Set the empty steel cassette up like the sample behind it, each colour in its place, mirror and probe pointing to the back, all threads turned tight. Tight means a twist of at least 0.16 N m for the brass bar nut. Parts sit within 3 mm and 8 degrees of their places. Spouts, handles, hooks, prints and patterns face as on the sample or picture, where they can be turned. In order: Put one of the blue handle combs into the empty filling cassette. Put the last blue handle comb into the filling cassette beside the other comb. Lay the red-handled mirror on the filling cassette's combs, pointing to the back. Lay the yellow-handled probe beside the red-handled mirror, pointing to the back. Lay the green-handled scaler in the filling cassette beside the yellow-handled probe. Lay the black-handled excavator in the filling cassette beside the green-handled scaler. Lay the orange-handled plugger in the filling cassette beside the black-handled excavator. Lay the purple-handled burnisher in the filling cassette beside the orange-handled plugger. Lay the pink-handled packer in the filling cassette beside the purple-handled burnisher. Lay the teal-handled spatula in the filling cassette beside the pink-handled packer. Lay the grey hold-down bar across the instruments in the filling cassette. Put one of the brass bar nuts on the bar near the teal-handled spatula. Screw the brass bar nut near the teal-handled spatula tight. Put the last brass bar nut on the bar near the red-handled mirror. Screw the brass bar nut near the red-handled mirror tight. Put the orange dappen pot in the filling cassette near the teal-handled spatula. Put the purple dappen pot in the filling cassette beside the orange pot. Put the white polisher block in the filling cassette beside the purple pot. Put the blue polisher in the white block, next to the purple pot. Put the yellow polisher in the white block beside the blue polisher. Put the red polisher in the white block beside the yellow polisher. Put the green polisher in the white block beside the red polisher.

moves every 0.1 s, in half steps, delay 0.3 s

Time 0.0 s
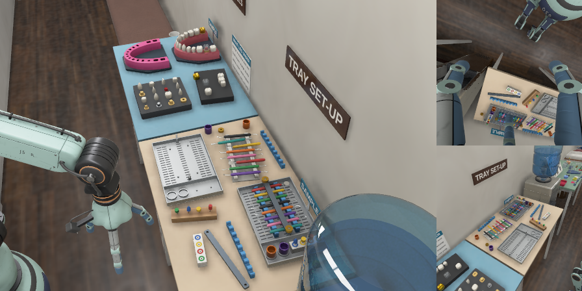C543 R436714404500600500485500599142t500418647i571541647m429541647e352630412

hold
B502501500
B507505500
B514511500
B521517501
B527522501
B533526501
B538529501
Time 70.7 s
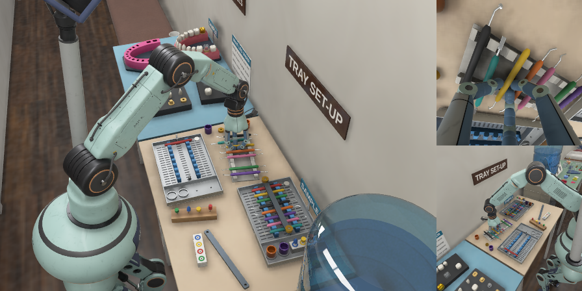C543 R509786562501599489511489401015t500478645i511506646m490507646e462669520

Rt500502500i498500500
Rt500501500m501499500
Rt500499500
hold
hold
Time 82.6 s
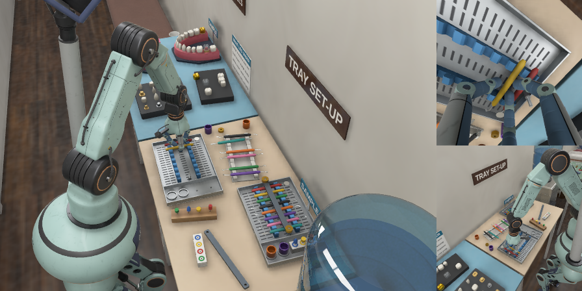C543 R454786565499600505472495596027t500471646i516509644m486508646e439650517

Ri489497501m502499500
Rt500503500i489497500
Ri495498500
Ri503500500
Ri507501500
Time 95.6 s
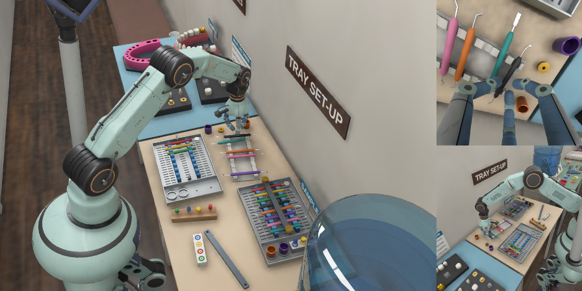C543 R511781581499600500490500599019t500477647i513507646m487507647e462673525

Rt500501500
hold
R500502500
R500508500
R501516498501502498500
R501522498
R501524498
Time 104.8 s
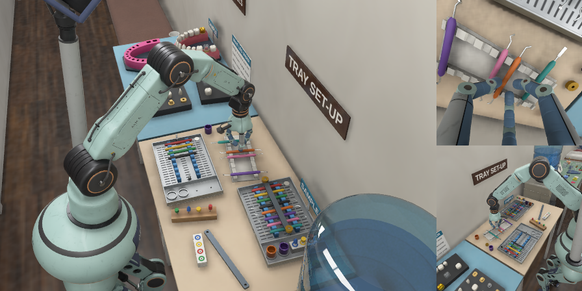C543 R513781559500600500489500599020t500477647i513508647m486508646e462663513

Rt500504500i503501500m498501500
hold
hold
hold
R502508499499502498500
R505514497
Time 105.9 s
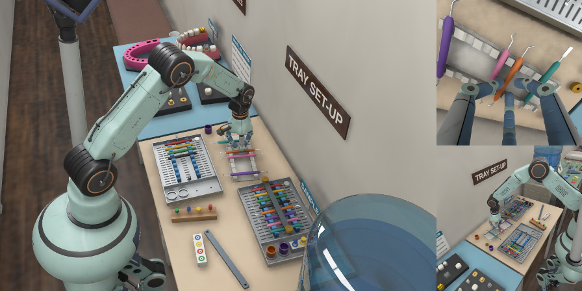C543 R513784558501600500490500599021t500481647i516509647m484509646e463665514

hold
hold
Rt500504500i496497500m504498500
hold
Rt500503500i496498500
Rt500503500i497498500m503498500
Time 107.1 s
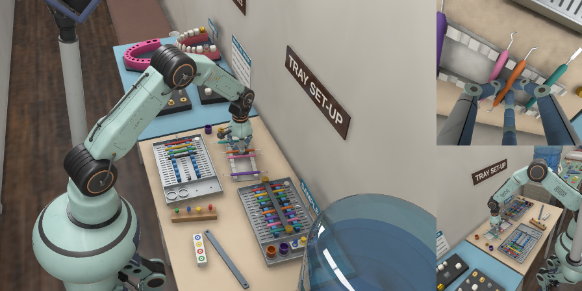C543 R513787558501600500490500599013t500484648i511507647m488507648e464666514

hold
hold
R500490500
R498478499
R492464498
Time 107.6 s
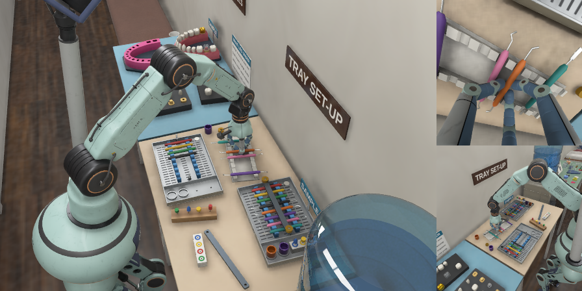C543 R513787558501600500490500599012t500483647i510506646m489506647e464666514

R480458496
R451460490500496500500
R420468481500492500500
R402476478500490500500
R398486479499490502500
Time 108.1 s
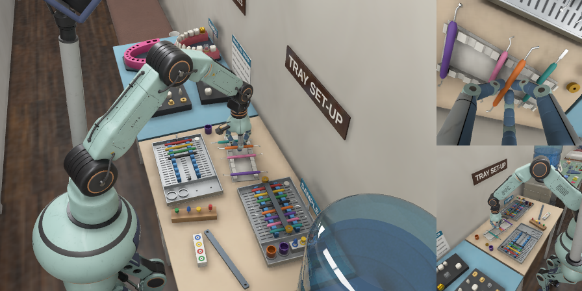C543 R510779557501600500490500599012t500483646i510506646m489506647e459659511

R396496478499492502500
R398502477499492502500
R398508477499490502500
R400514479499490502500
R412524481499492502500
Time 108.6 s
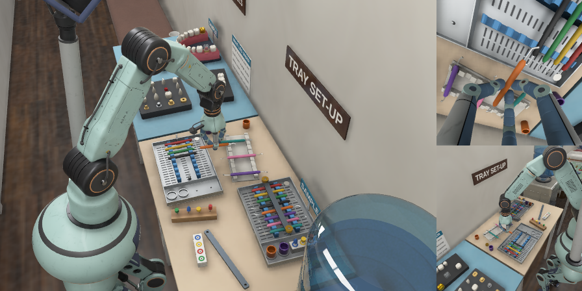C543 R483775551501600500481500598012t500483646i510506646m489506647e445646505

R434530485499494502500
R461530491
R484526497
R498516499
hold
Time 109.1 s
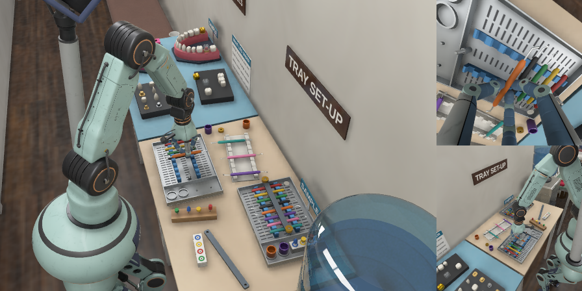C543 R461779546501600500474500597012t500483646i510506646m489506647e439643505

R500500500
hold
hold
hold
R502504501501498498500
R501510502
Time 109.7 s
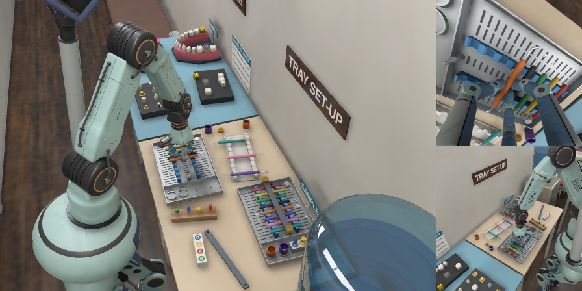C543 R459783546500600500474500597012t500483646i510506646m489506647e440644507

R499514502
R500512500
R500506500
R500502500
hold
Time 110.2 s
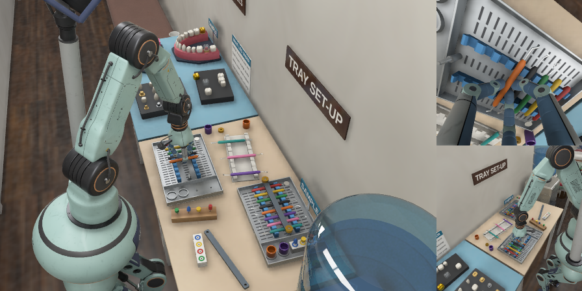C543 R460785546501600500473500596012t500483646i510506646m489506647e441646509

hold
Rt500490500i506503500m497502500
Rt500486499i509505499m496503500
Rt500483499i510506499m494503500
Rt500496500i503502500m498501500
Rt500505501i499501502m501499500
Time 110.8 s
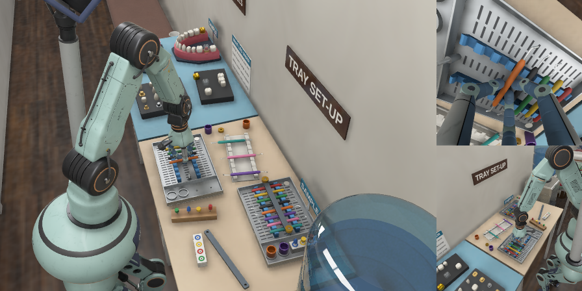C543 R460786546501600500473500596021t500476646i514508645m487507646e441646509

Rt500509501i492498502
Rt500507500i489497501m502499500
Ri489498500
Ri495498499
Ri503500500
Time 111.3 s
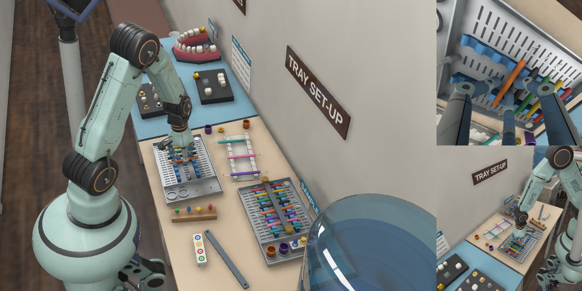C543 R460786546501600500473500596020t500476647i512508647m486508646e441646509

Ri506501500
hold
hold
R502486499t500499500i502500500
R507472498
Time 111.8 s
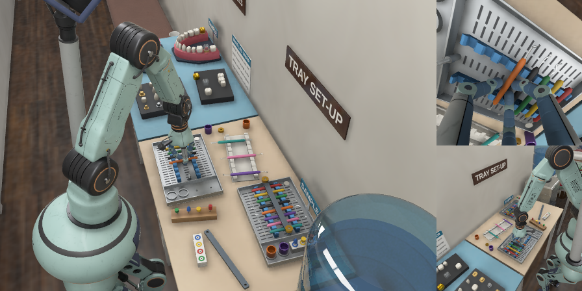C543 R460786546501600500473500596018t500478646i512508646m487507646e441646509

R530464490502502501500
R557464481500506500500
R580468475500508500500
R589476472500508500500
R596482470500508500500
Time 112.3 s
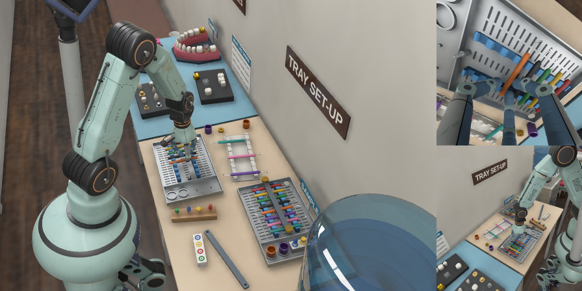C543 R466779544501600501475500597020t500477646i513508646m487507646e440643503

R596488470498508499500
R596492470498508499500
R596496471500508500500
R596504470500508500500
R594510471499508498500
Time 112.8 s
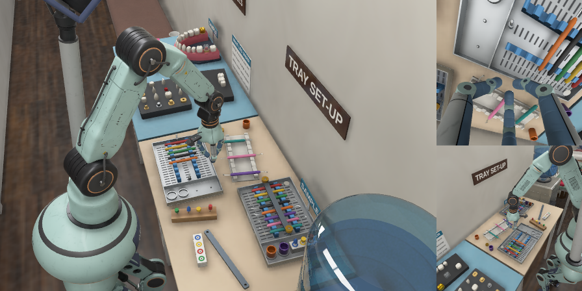C543 R492774536500600500482500598020t500477646i513508646m487507646e448645498

R580518475499508498500
R559524482
R532526489
R512522495501502498500
R500514500
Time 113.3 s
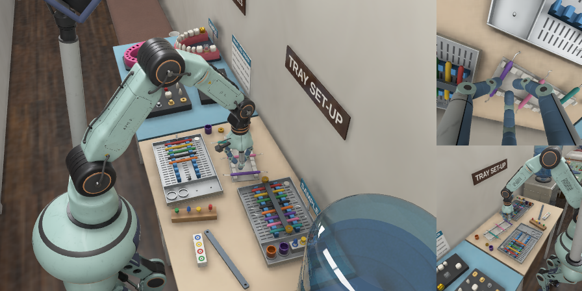C543 R514778529500600500489500599020t500477646i513508646m487507646e460654498

hold
hold
hold
hold
Rt500501500i501501500m499501500
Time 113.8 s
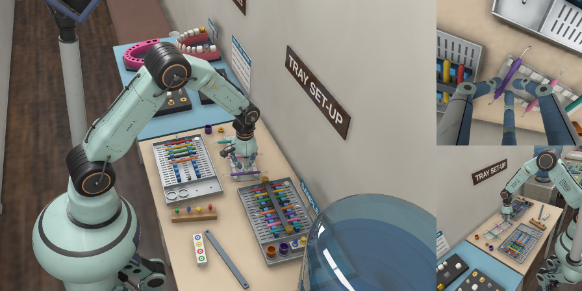C543 R516781529501600500490500599020t500478646i514508646m487508646e462656498

Rt500504498i496498497m503498497
Rt500501500i500500499m499501500
Rt500504498i495497497m504498497
Rt500509496i490494494m510494494
Rt500515493i483490489m518490488
Ri486492490m515491490
Rt500493505i510508506m490507506
Ri511508506m489508506
hold
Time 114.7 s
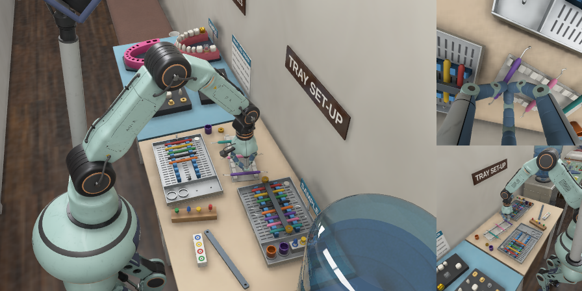C543 R516781529501600500490500599000t500489641i506501640m494501640e462656498

hold
hold
hold
R504512499499500502500
R507526498
R504528499
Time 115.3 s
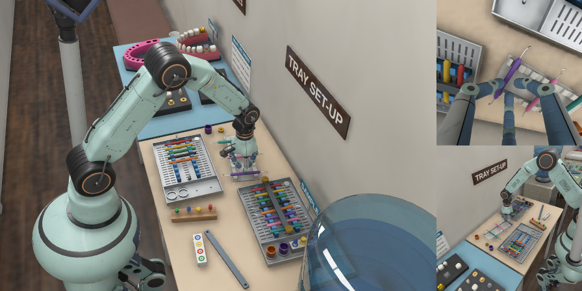C543 R516781529501600500490500599021t500481647i516509646m484509646e462656498

R500522500
R500512500
R500504500
hold
hold
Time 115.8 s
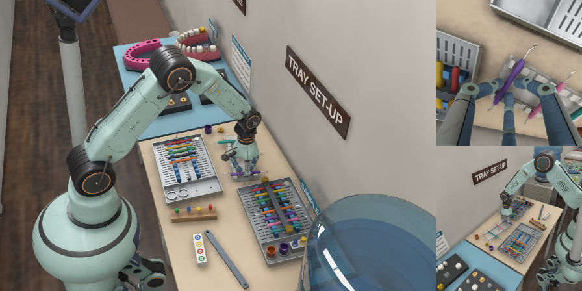C543 R516786529500600500490500599021t500481647i516509646m484509646e466659499

Rt500504500i496498500m505498500
hold
Rt500503500m504498500
Rt500503500i496498500m503498500
Rt500504499i495497500m504497499
Rt500505499i493496500m505496499
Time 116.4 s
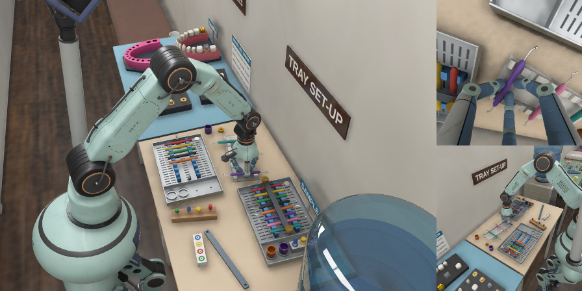C543 R516786529500600500490500599016t500483647i514508647m487508647e466659499

Rt500505498i493495499m506495498
Rt500506497i494495497m506494497
Rt500506496i496495495m506494496
hold
hold
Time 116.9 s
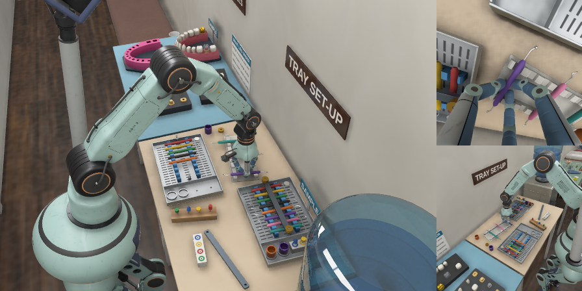C543 R516786529500600500490500599012t500484647i510507648m489507648e465659499

hold
R500490500
R498476499
R489460503
R473450507500498500500
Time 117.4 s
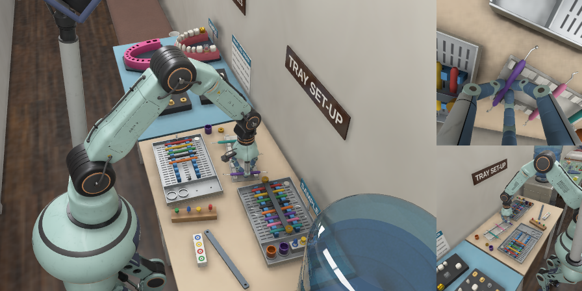C543 R516786529500600500490500599011t500483647i510506646m490506647e465659499

R443448511500494500500
R416456515500492500500
R400470521499492502500
R396482522499492502500
R396494522499490502500
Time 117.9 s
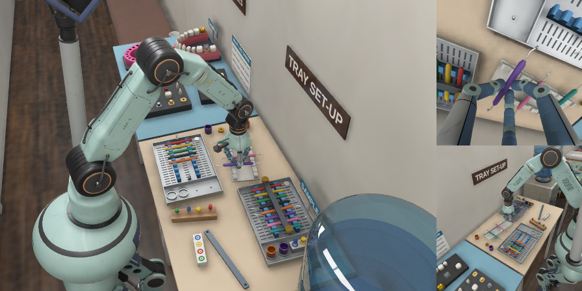C543 R505774531500600500486500599011t500483647i510506646m490506647e454648497

R393502523500490500500
R394512521500490500500
R398522521499490502500
R415536519499492502500
R435544515
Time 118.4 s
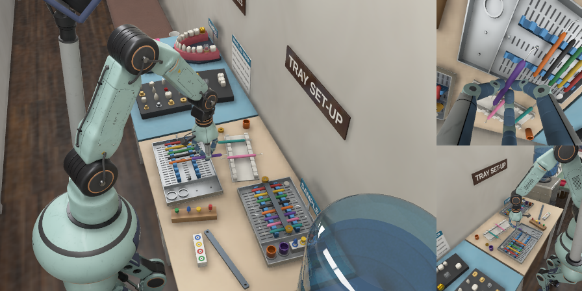C543 R479772536501600500479500598011t500483647i510506646m490506647e442642496

R460540507501498502500
R485530502
R498516501
hold
R500500500
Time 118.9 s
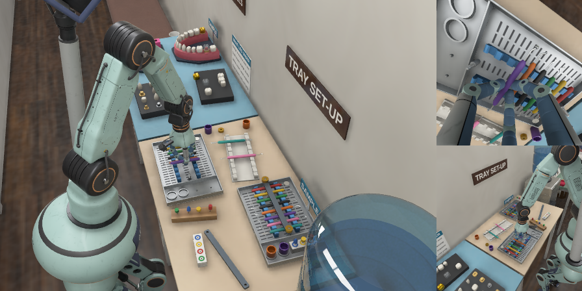C543 R461782540500600500474500596011t500483647i510506646m490506647e440643503

hold
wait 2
R502506501501498496500
R502510501502496494500
R500512500501498496500
R500512500
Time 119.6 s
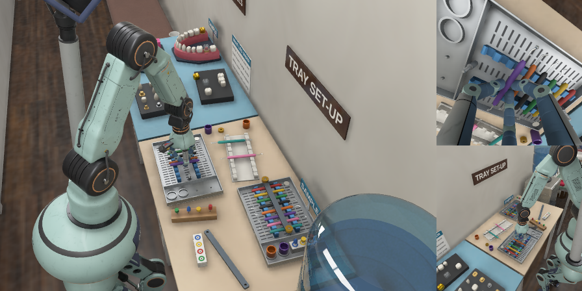C543 R461783540500600500473500596011t500483647i510506646m490506647e440643504

hold
hold
hold
Rt500493500i504502500m498501500
Rt500488500i507504500m496502500
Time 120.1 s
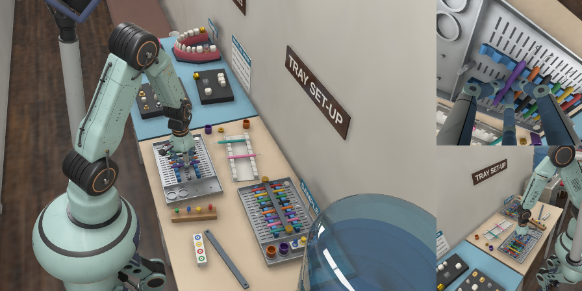C543 R461785540502600501472500596011t500483647i510506646m490506647e441644505

Rt500485499i509505499m495503500
Rt500494500i504502500m497502500
Rt500503500i499499500m500500501
Rt500507500i495498501m502499500
Rt500506500i496498501
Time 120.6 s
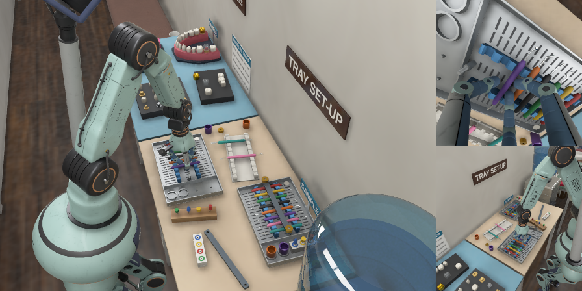C543 R461785540502600501472500596028t500470646i517510645m485509647e441644505

Ri498499501
hold
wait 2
R502486501
R508472502
R536462506500504500500
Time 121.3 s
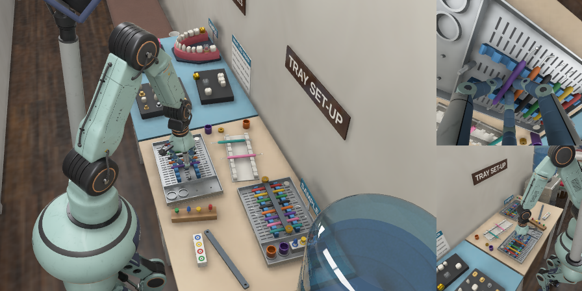C543 R461785540502600501472500596019t500478646i513508647m487508647e441644505

R567462513500506500500
R591468518499508502500
R600478521499510502500
R604486522499512502500
R606492522500510500500
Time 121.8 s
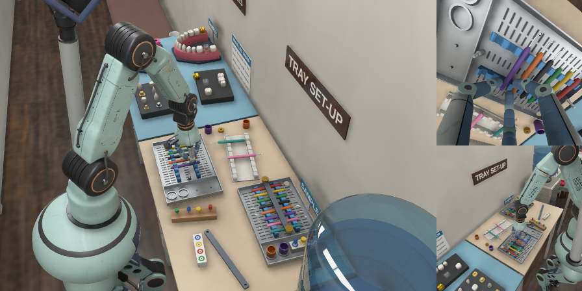C543 R471777542502600501475500597019t500478646i513508647m487508647e442643501

R606500522500510500500
R602506523500510500500
R590514520500510500500m499500500
R575522515500508500500
R545526509
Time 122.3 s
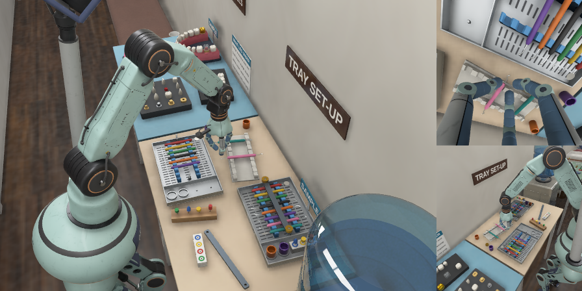C543 R500775548500600500485500599019t500478646i513508647m487508647e455653506

R522524504501502498500
R506512502
hold
hold
hold
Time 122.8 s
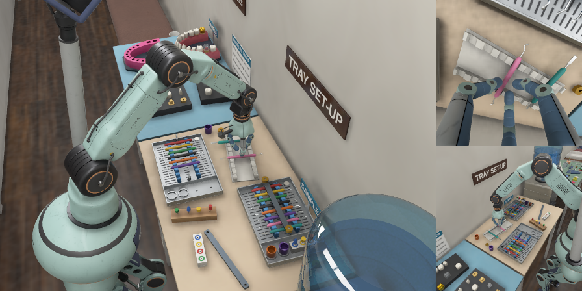C543 R514781551499600500490500599020t500478646i513508647m486508647e463661509

hold
R500516500t500504500i503501500m498502500
R500528500501500498500
R500530500
R500522500
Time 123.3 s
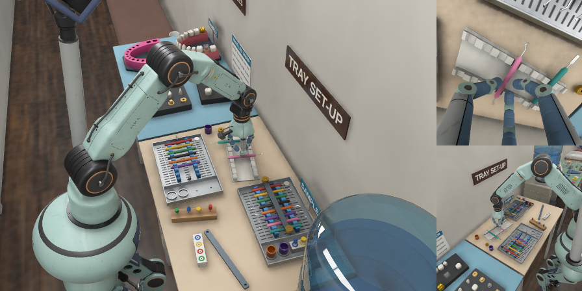C543 R514782551500600500490500599020t500479646i513508647m486508647e463662509

R500512500m499500500
R500504500
hold
hold
Rt500503501i496498500m504497500
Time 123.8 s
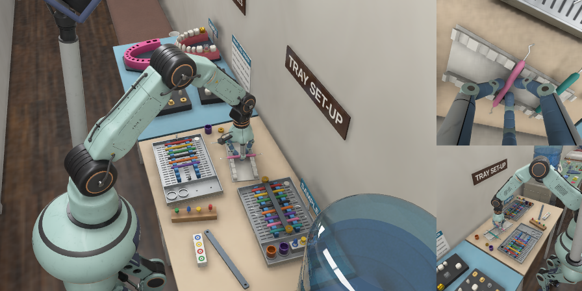C543 R514787551501600501490500599021t500482646i516509647m484509647e464664510

hold
Rt500502500m504498500
Rt500503499i497498500m504498499
Rt500504498i496497499m506497498
Rt500505498i495496498m507496497
Rt500506498m507495497
Rt500506497i495496497m505495497
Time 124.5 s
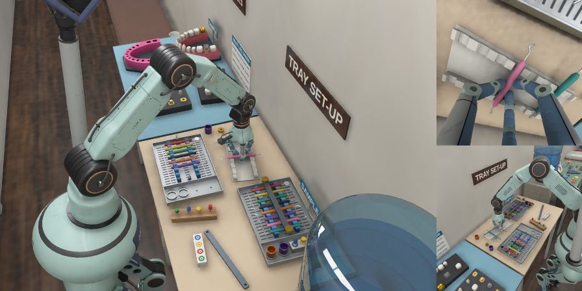C543 R514787551501600501490500599015t500483647i513508647m487508647e464664510

Rt500507497m504494497
hold
hold
R500490500
R498478499
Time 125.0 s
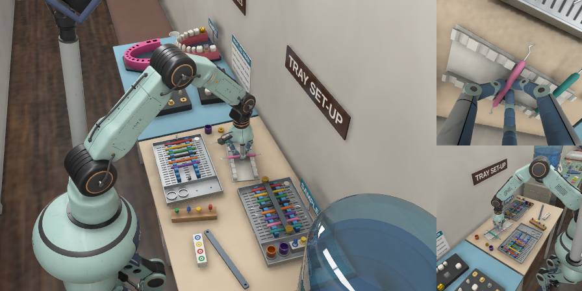C543 R514787551501600501490500599012t500484647i511507647m490507647e464664510

R492464498498498499500
R479456492
R453456484500496500500
R426464474500492500500
R409478469500492500500
